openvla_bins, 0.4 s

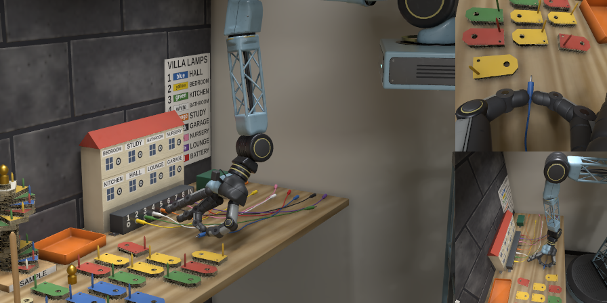R -62 220 1952, -50 84 -23, -74 -26 62, 3, tips 0 -15 158, 30 126 155, 0 11 161, -30 125 156. Base. Camera 709, 0 -97 -23

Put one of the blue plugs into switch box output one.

88 106 143 131 215 152 1 128 128 128 128 128 128 128 128 128 128 128 128 128 128 128
